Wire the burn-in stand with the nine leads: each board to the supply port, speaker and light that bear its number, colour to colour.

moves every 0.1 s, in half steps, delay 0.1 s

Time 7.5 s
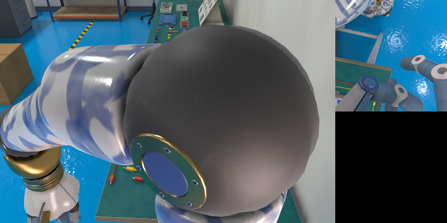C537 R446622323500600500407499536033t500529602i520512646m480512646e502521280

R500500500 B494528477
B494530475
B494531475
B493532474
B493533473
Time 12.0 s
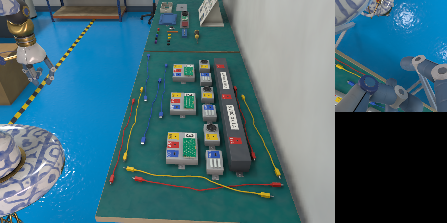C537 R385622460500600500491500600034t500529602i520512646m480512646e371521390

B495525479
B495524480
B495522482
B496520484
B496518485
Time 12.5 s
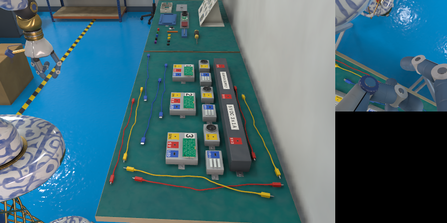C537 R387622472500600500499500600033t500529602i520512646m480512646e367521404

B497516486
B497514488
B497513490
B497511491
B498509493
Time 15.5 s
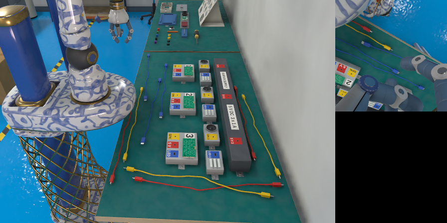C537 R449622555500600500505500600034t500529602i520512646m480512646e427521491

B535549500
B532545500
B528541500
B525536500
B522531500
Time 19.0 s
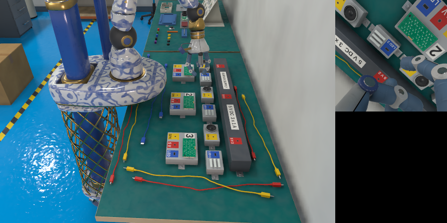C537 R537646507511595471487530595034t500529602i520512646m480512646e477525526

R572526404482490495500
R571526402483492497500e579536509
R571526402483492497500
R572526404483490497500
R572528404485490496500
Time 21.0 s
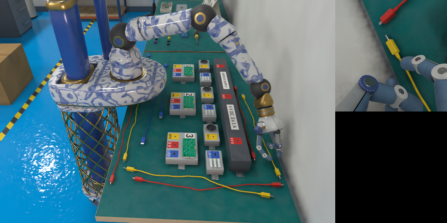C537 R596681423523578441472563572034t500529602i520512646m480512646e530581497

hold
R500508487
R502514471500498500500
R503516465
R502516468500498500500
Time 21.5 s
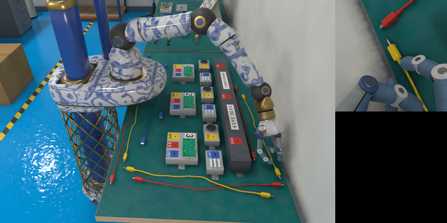C537 R596683418523578442471563572034t500529602i520512646m480512646e530584493

R501520473
R500522478
R501522488
R501518497
R498512501i500500501m500500501
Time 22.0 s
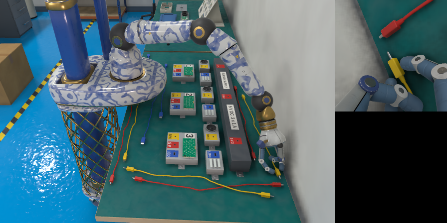C537 R597688414524578442471563572032t500528602i520510646m481510645e530590488

Ri500502502m499502502
Ri500505503m499505503
Ri501508503m498509504
Ri489500501m511499501
Ri484496496m516496497
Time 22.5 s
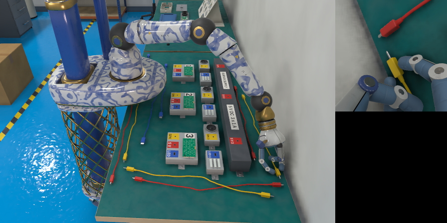C537 R597688414524577442471563572030t500529602i519509647m482509647e530590489

Ri484496496m517496495
Ri492501498m509501498
Ri493503499m508504499
Ri493504499
Rm507505499
hold
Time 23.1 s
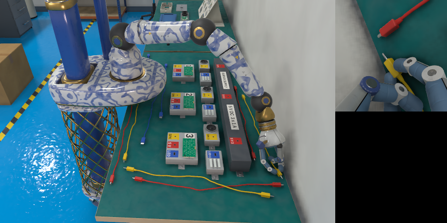C537 R597688414524578442471563572020t500529602i512505647m489506647e530590489

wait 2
Ri484492489m515492489
Ri483492489m516492489
Rm516493490
Ri483498492m514497493
Rm514499493
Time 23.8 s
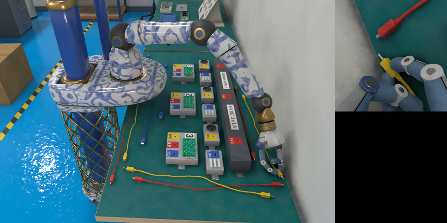C537 R596689414524578442471563572018t500528602i512500645m489501644e530591488

Ri484500493
Rt500500499m515498493
hold
hold
R500488500
R500470500501500497500
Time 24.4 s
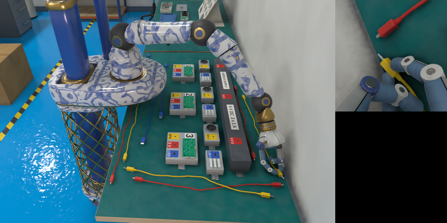C537 R596688414524578442471563572018t500529601i512501645m489502645e530590489

R494446505501502493500
R487426510502508486500
R474416519507516472500
R460416528510522460500
R450428535516524455500
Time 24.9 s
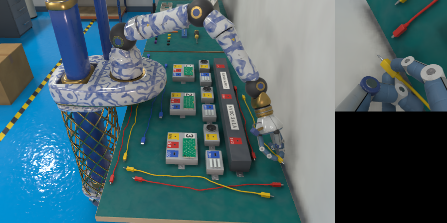C537 R591669418534574442492563577018t500528601i512501645m489502645e526570498

R445444539522524452500
R441462539526524452500e466436527
R440476542531524454500
R442486541538522458500
R444494540544520462500
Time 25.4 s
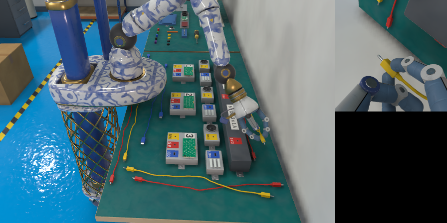C537 R576659429554569452533535588018t500529601i512501645m489502645e516552503

R445498539549518463500
R449500537551516467500
R451500537554516470500
R453500536558516473500
R452502534558514477500
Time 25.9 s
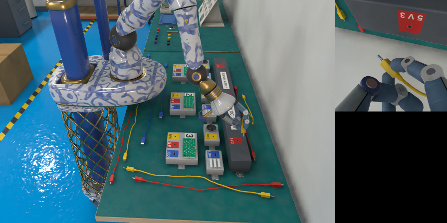C537 R562658440568569475551480583018t500528601i512501645m489502645e496543484

R452506534559512479500e438498439
R452508534562512482500e447506443
R450510535563512483500e451512443
R448518536562512486500e455522442
R450528535559512490500
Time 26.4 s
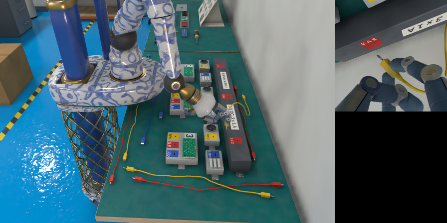C537 R548660450577563502554433551018t500529601i512501645m489502645e483544469

R458542529553508490500
R472552520543506493500
R486546509525504497500
R495534503
R498518501
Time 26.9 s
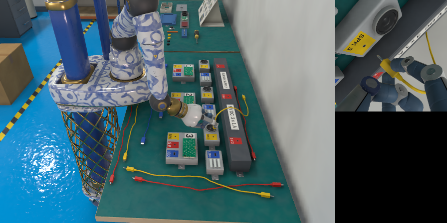C537 R542671455581556516552418524018t500528601i512501645m489502645e480556456

R500506500500498500500
hold
hold
R498510492504500500500
R497518484511500499500
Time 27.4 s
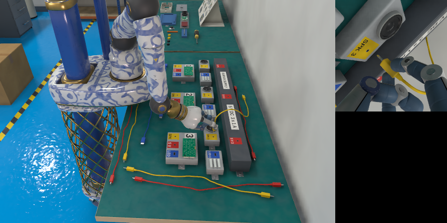C537 R542672455581556517552418524018t500529601i512501645m489502645e480557456

R497518488
R498512496
R500510500
R499512498
R499516498
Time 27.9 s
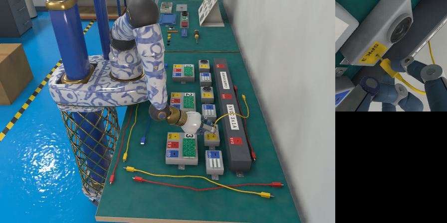C537 R541677453581555520552417520018t500528601i512501645m489502645e480562452

R498520501
hold
R500508500
hold
hold
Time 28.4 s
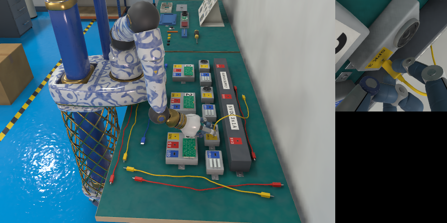C537 R541679453581555520552417520018t500529601i511504645m489504645e481565451

R501508502
R500512500
R500516500
R500516500
R500514500
hold
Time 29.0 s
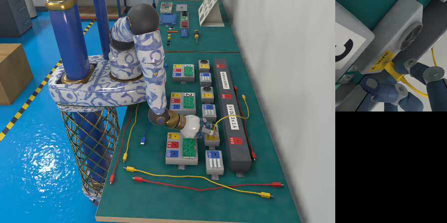C537 R541681453581555520551417520020t500528601i511508646m488507646e481566450

hold
hold
R503514501
R503516501
R503510501
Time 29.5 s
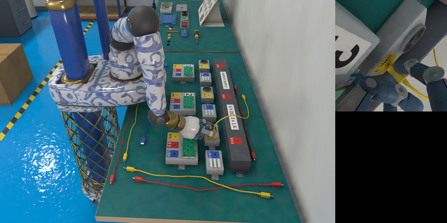C537 R541682453581555520552417520019t500529601i511506646m489504645e481568449

hold
hold
R503504501
hold
Ri496499497m505500497
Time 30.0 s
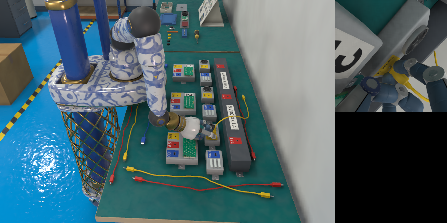C537 R541683453581555520552417520019t500528601i511506646m489502645e481568449

Ri510505499m491505499
Rm490505499
Rt500500501i510505498m490505498
Rt500498498i507504500m490505500
Rt500496498i502501501m496503501
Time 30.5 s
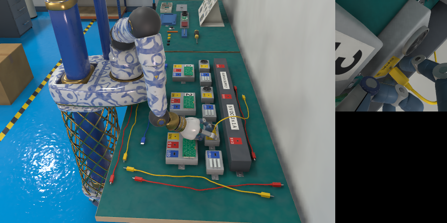C537 R541683453581556520552417520035t500529601i521512644m478508643e482568449

Rt500495499m499501502
Rt500495498i498499501m502499501
Rt500497499
Rt500500502
Rt500503506
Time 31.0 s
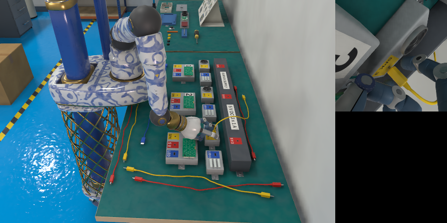C537 R541683453580556520553418521032t500525597i521511645m478509645e482567450

Rt500505511
Rt500506512
Rt500505510
R499488498t500502505
R501474497500500500500t500498496i500500501m501501501
R503468496499500503500t500497492i499500501m502502501
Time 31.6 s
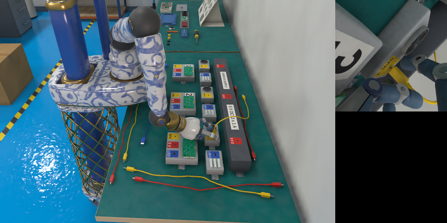C537 R541681453581556520552417520037t500532611i521511645m478509645e481565450

R505466497500500504500t500497493m502502501
R502478499
R500492500m501501501
hold
hold
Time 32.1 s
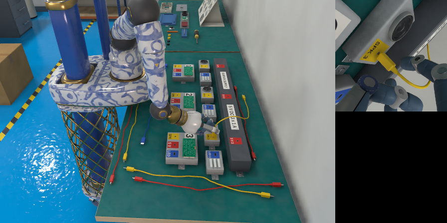C537 R541676452579558520554418520033t500529603i520511646m480511646e481560454

Ri495497500m505497500
Ri486492497m515492496
Ri486492496m515491495
Ri485492495m515491494
Ri485492494m512493495
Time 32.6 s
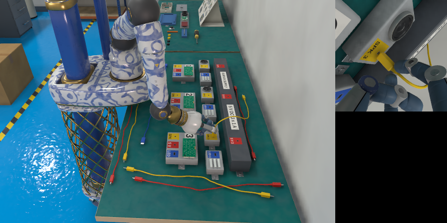C537 R541676452579557520554418520018t500529603i510506644m491505644e481561453

Ri484492492m516492492
Rm516494492
hold
Rt500500498m514496492
hold
Rt500500499m514497492
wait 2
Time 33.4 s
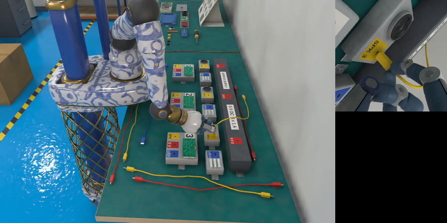C537 R541675452580557520554418520014t500529601i508503645m493502645e481560454

R500508500
R500512500
R498512501
R498512501
R499514503
R499516503
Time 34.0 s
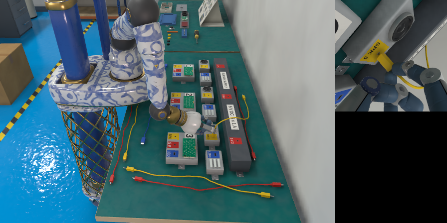C537 R541676452580557520553418520015t500529601i507506646m492505645e481561453

R498520501m515493491
R500522500
R500518500t500500501
hold
hold
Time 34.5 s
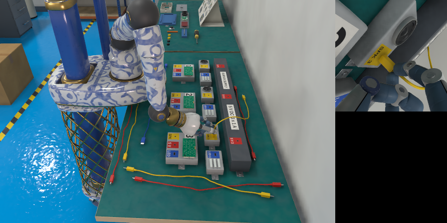C537 R540678452580556520553418520018t500529602i508509646m492507645e481563452

hold
R502518499
R500522500
R500528500
R500530500
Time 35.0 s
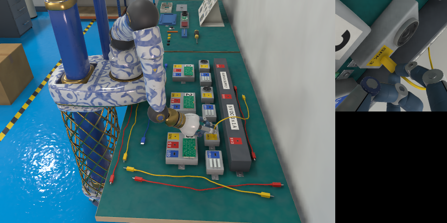C537 R540679452581556520552417520022t500529602i508513646m492511646e481564451

R503528501
hold
hold
R505526502
R505530502
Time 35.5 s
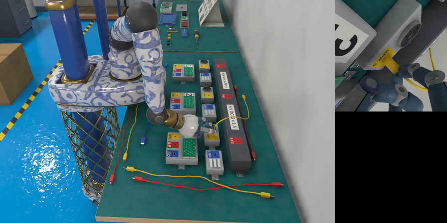C537 R539679452581555520552417520026t500529602i508516647m492515646e480565450

R505534502
R507536501
R507534501
hold
hold
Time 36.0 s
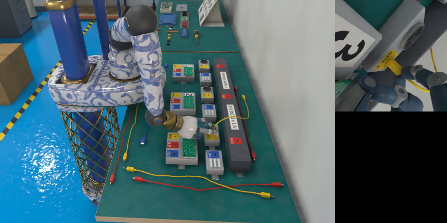C537 R538681452582554520551416520031t500529602i507521647m492519646e480567449

hold
R513514505
R518500505
R515494504
R510494502
R505498502
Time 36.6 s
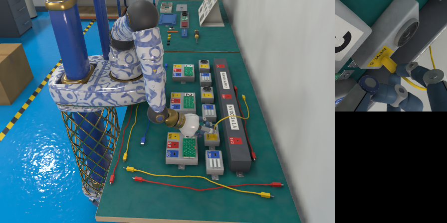C537 R540678452581556520552417520019t500529602i508510646m492509646e481563451

R503504501i485491491m514494492
Ri485494492m515496492
Rt500500499
Ri502501498m498501498
Ri510505499m490505499
Rt500500501
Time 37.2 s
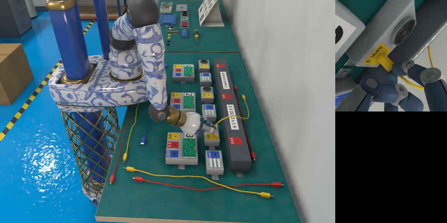C537 R540677453580557520553418520016t500529602i508506645m492505645e481562453

Ri511504498m490504498
Ri509504501m491505501
Ri504502502m495503502
Ri501501503m499502503
Rm501500502
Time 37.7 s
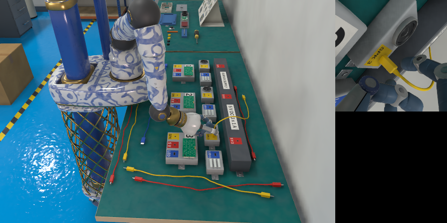C537 R541678453579557520554418520036t500529602i521512646m478512645e481562452

Ri498499501
hold
hold
R493490499
R486476498
R481454502499502503500
